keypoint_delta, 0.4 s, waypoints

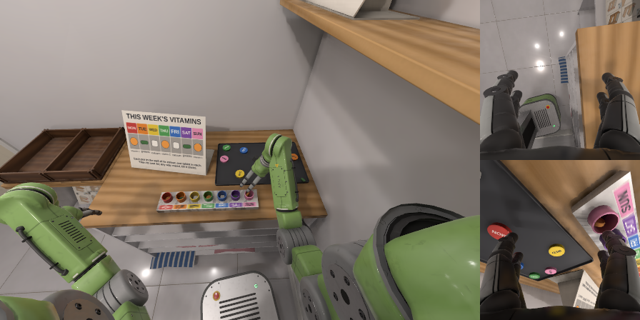R 67 621 432, -25 95 18, -59 0 -81, 126, tips 18 -74 147, 18 74 147, -18 74 147, -18 -74 147. L -560 586 171, -28 96 3, 10 0 100, 126, tips 18 74 147, 18 -74 147, -18 -74 147, -18 74 147. Base. Camera 699, 0 76 65, 100 0 0

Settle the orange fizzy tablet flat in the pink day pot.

R501520501500499500501499499t500501500i500500500m500500500r500500499 L500500500500500500500500500 B500500500
